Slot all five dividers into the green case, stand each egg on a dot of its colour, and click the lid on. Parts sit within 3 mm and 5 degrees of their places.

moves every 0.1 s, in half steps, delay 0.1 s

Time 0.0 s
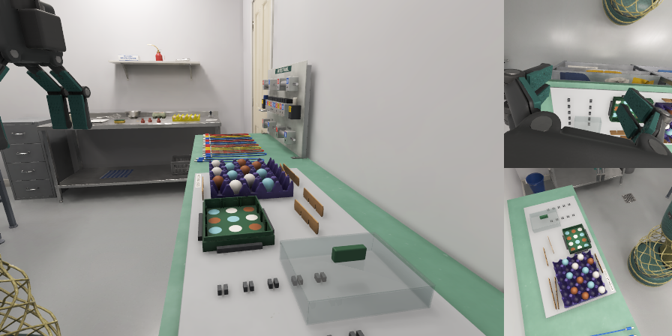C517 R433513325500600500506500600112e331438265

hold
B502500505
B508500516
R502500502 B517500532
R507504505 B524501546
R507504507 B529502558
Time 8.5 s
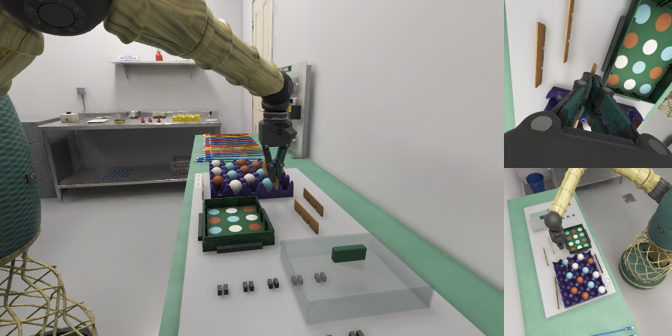C517 R511557419501600501402501483002e446471327

R446502383e454504382
R446508385e451510389
R455516402e455516404
R465524423e467522425
R477528451e482520454
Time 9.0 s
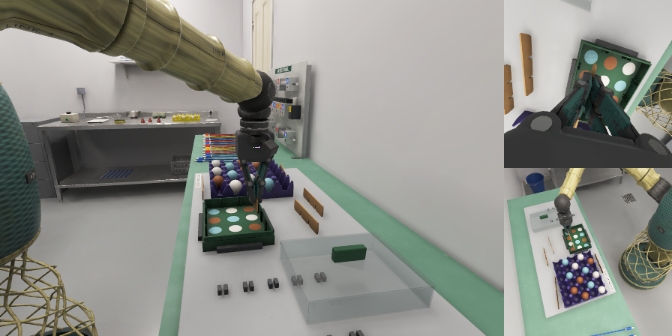C517 R498559391500600501402501483002e433473296

R488528476
R495516493
hold
hold
R500500500
hold
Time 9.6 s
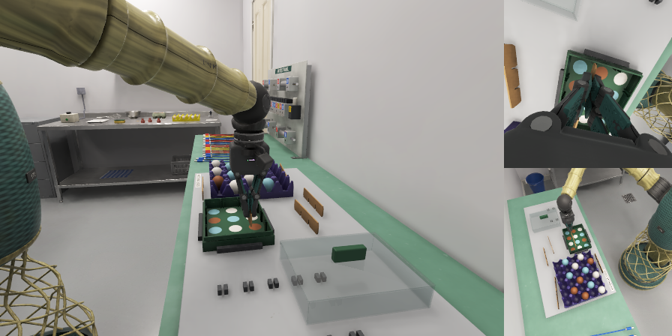C517 R495564385500600500402500483002e431476289

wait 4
R498498502
hold
hold
hold
R498502502
R497506505
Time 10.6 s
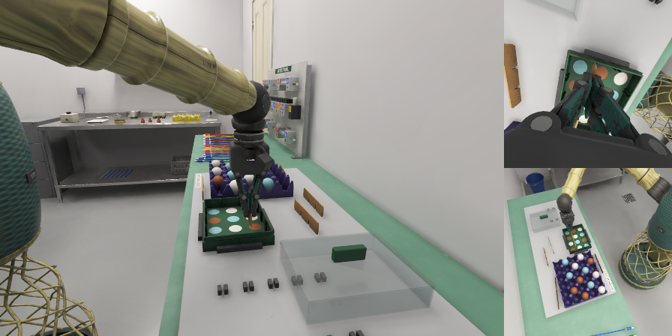C517 R495564386500600500402500483002e431476289

R497508505
R496510503
R496510503500498500500
R498510502
R500510502
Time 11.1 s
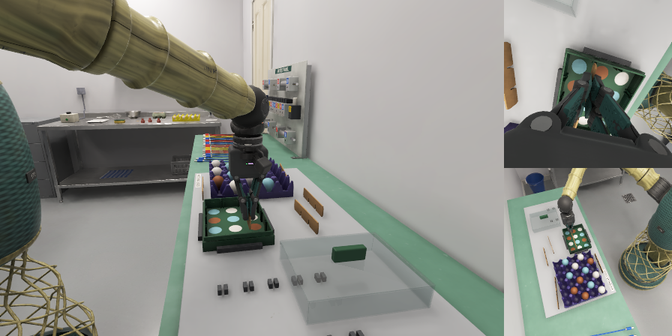C517 R495566386500600500402500482002e432476290

R500512500
R498512500
R498510500
R498510502
R498510502
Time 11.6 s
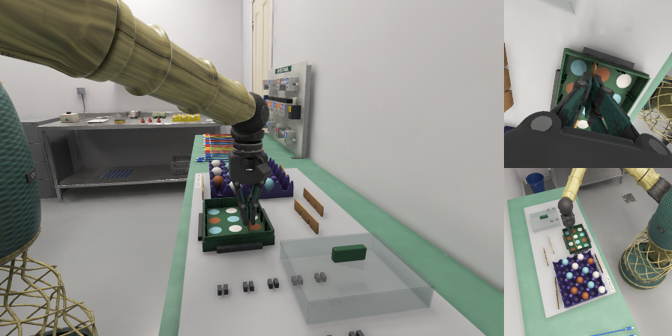C517 R495569386500600500402500482002e432477290

R500510500
R500510500
R498510502
R498512502e504510499
R500512500
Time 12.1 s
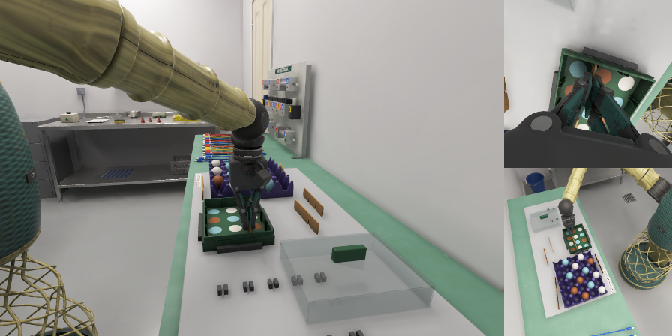C517 R495572386500600500402500482002e433478291

R500512500
R498508502
hold
hold
hold
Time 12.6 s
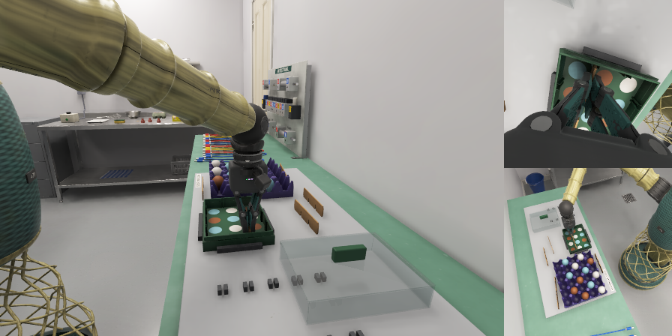C517 R495575386500600500402500482002e434479291

R500500500
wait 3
R500500502500500500514
hold
hold
R498498500
R498498500
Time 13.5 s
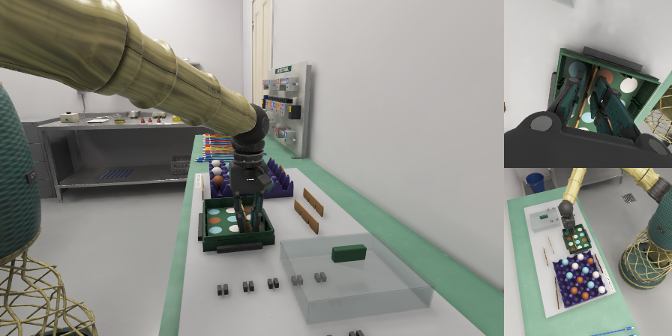C517 R495575387500600500402500482020e434479291

hold
hold
hold
hold
R498480500
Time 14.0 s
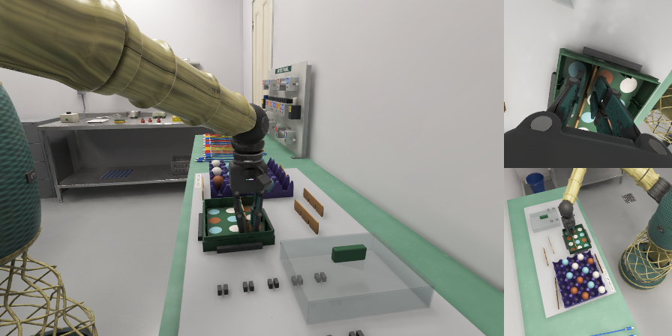C517 R495575386500600500402500482020e434479291

R501458506
R507440529500502498500
R514436558500502498530e512468545
R523452589498504500500e531472576
R529478609
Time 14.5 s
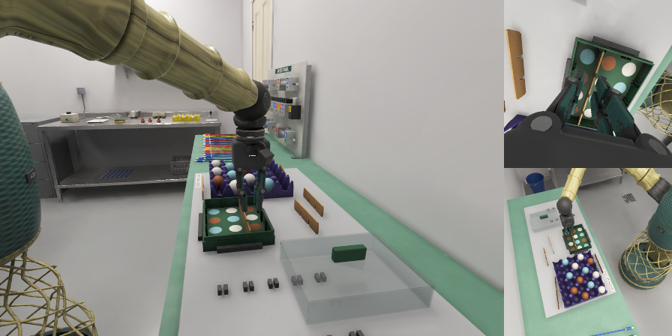C517 R497562395501600500401501483030e434474296

R532494618500504500500
R532498618e541494611
R530500619502504500500e539502609
R532502618502504500500e533504612
R532502618502504498500e529508613
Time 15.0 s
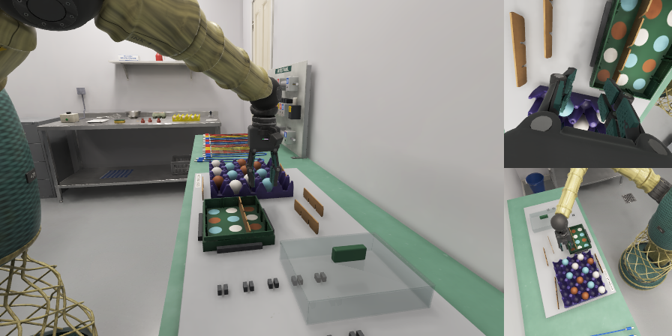C517 R506560426499600500401499487050e445470325

R530500619502504498500e525514613
R532500618502504498500e521518614
R532500618502504498500e518524617
R532502616500504498500e514530617
R532502618500504500500
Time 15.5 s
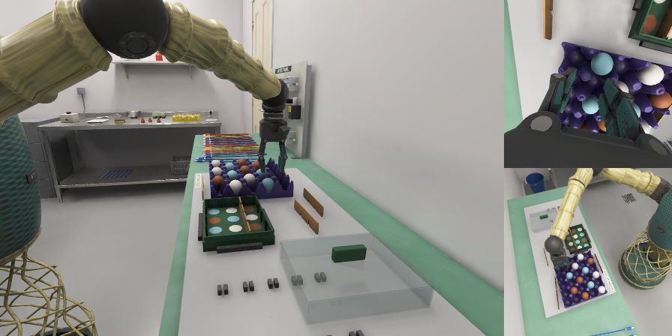C517 R515560458500600500400500490050e452474357

R534502616502504500500
R532502616502504498500
R532500614502504498500
R531500610502504498500e483562629
R528502595e479566617
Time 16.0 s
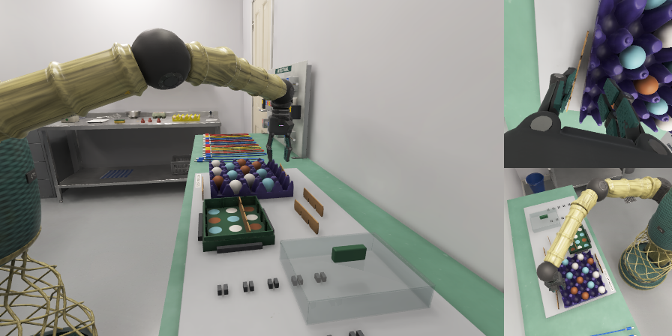C517 R524560490499600500400499494050e452486393

R523504575500504498500e473564606
R515500552
R510500535
R507500515
hold
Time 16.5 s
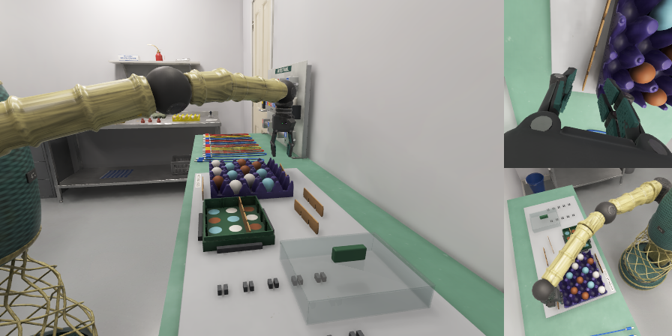C517 R528560507499600500400499496050e445502419

hold
hold
hold
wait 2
R502498498
hold
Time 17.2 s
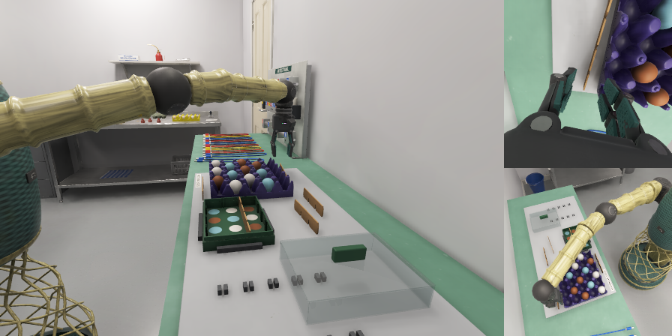C517 R528560507500600500400500496050e445502420

hold
hold
R502516498500500500470
R501530496
R502540498
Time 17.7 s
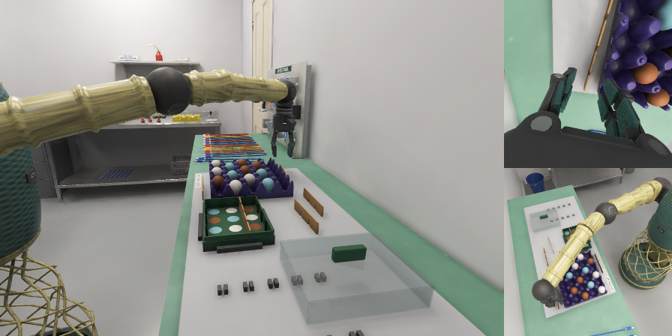C517 R529561506500600500400500496045e445503420

R502538498500498498500
R500534500
R500530500500500500500
R500526500
R498522500
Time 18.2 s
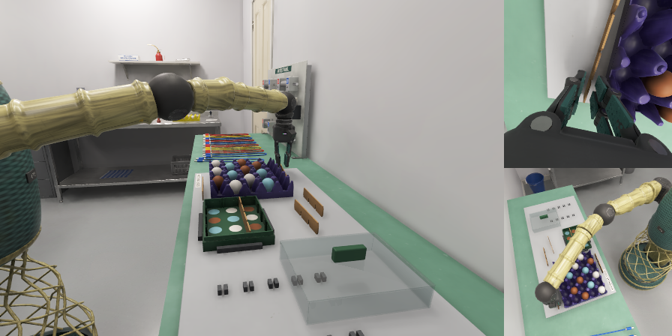C517 R529570506500600500400500495020e447506419

R498512500
hold
hold
R500500500500500500480
hold
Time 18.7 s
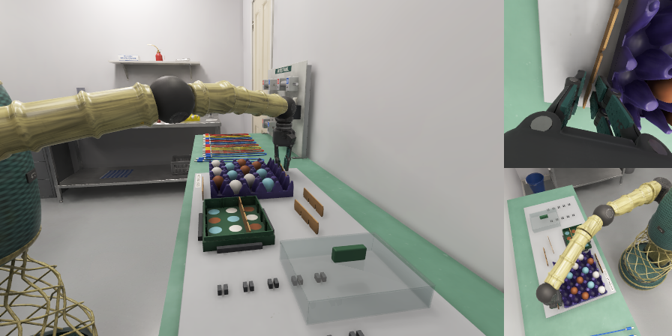C517 R529574506500600500400500495020e447507418

hold
hold
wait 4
R498498500
hold
hold
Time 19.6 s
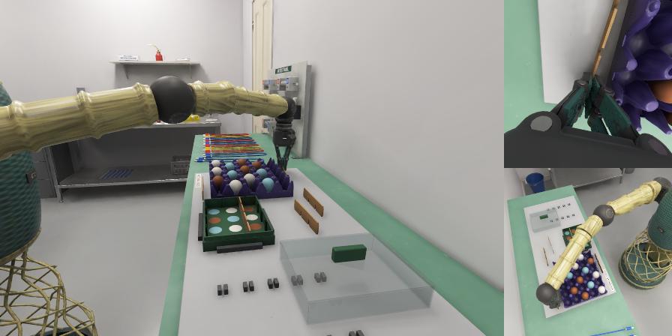C517 R529574506500600500400500495002e447507418

hold
R500478502
R500450502
R498424500
R495418495e495466495
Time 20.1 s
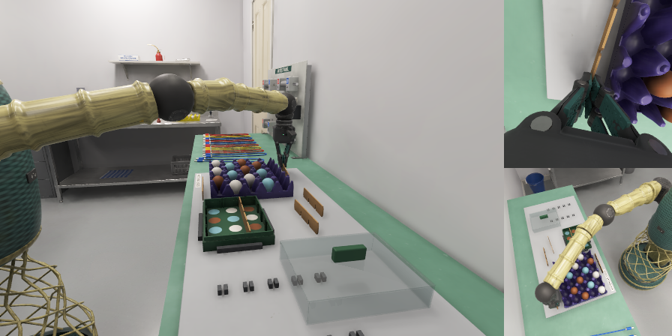C517 R529571506500600500400500495002e447505419

R485442474500498500500
R473474448
R466484431500498500500
R455488414500496502500
R445494402500496502500e517430361
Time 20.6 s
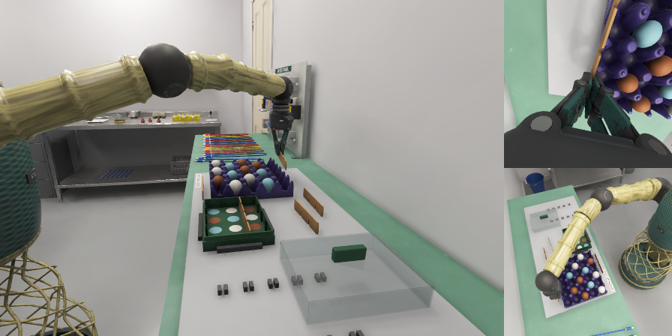C517 R524557496501600500400501494002e449489403

R439498391500496502500e510438356
R438498385500496502500e501446364
R438500385498496502500e492452369
R436500387498496502500e487460374
R436498387498496502500e481466377
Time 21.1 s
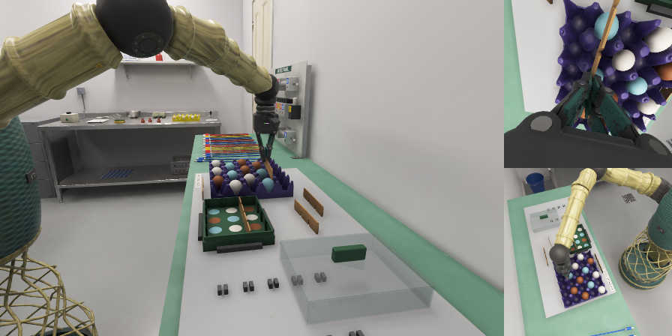C517 R508556468501600501401502490002e450472366

R438500385498496502500e478472380
R438500385498496502500e474478381
R438500387498496502500e470482381
R438504387498496502500e466490384
R439508391498496502500e465498388
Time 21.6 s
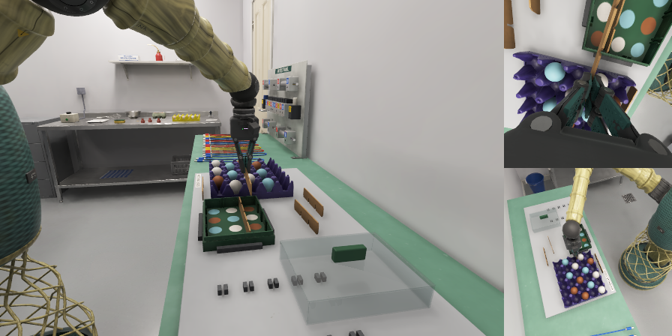C517 R490556437502600500401502486002e443464332

R447520406
R459528426498498502500
R474532452498498502500
R486530476
R494520491
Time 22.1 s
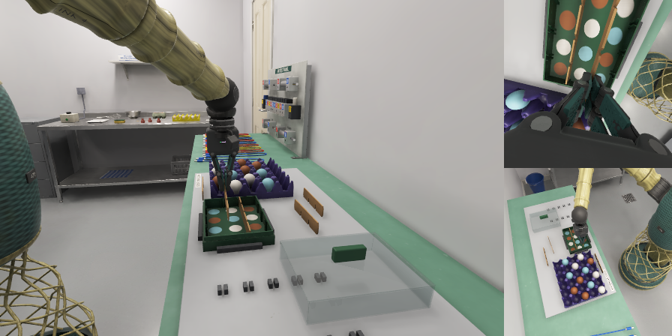C517 R478561415501600501401501484002e436465309

hold
hold
hold
hold
R500500502500498500500
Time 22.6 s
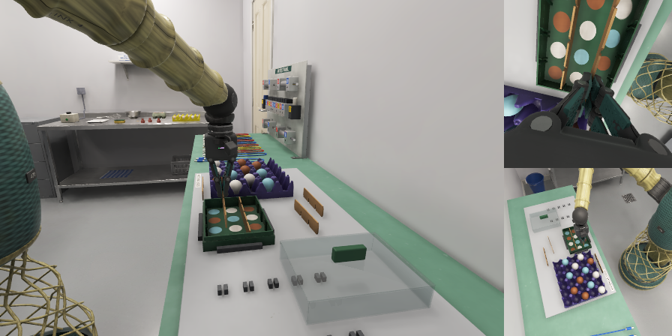C517 R477564413500600500401500484002e436466309

R500504500
R499508496500498500500
R499510496
R500510498e503510495
R500510498
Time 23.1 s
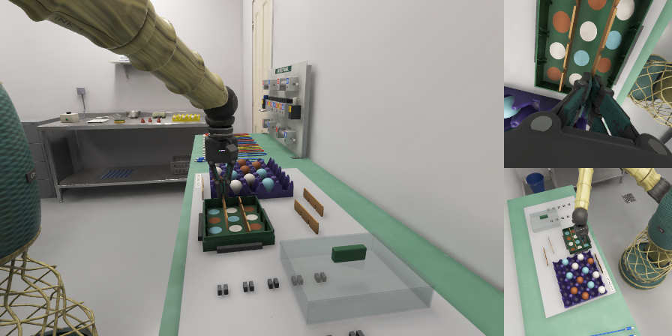C517 R477566413500600500402500482002e436466308

R500510500
R500508500
R498510502
R498510502
R500510500
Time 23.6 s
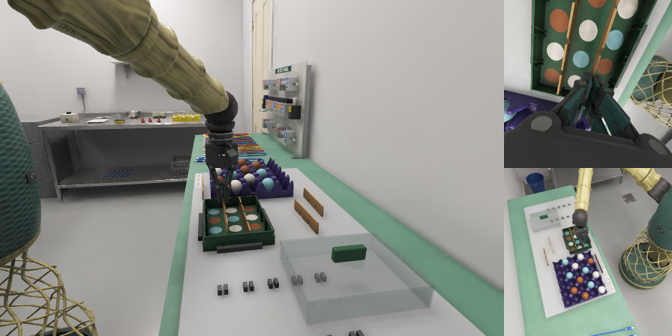C517 R477569413500600500402500482002e437468308

R500510500
R500512500
R498512500
R498510500
R500510500
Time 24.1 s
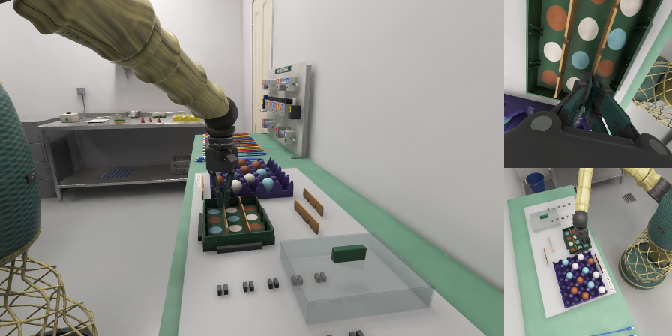C517 R477572413500600500402500482002e438469309

R500510500
R500510500
R498510500
R498506502
hold
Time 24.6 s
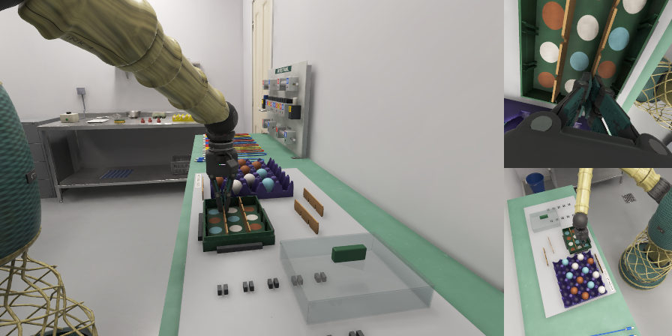C517 R477574412500600500402500482002e439469310

hold
hold
R500500500500500500514
hold
hold
hold
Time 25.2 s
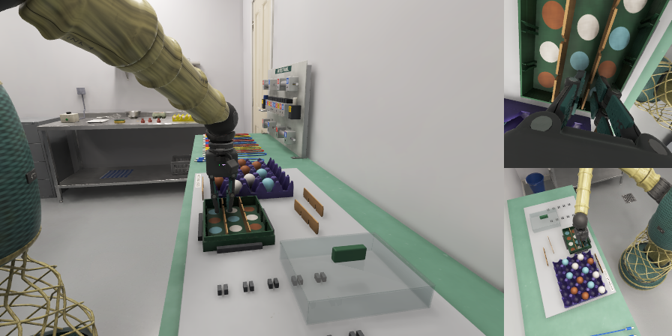C517 R477575413500600500402500482020e439470310

hold
hold
R500478500e497498492
R504456499e490492490
R529442493500498500500e490490491
R558442486500498500530e495496497
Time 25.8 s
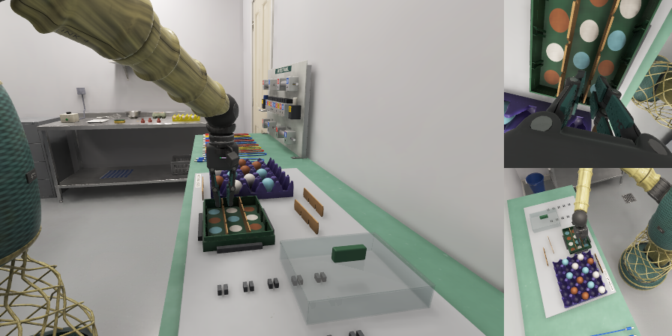C517 R478568412500600500402500482020e438469308

R590458481500498500500e505506503
R609480475500498500500e514516512
R617494472500498500500e521524519
R617500472498498500500e526528524
R615500472500496498500
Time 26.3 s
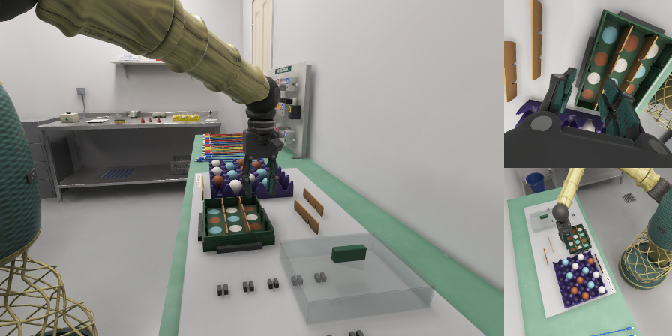C517 R505560406499600501402499480050e440471310

R609502473
R594502478
R576502483498498498500
R555500489e516520520
R535500494e510516510
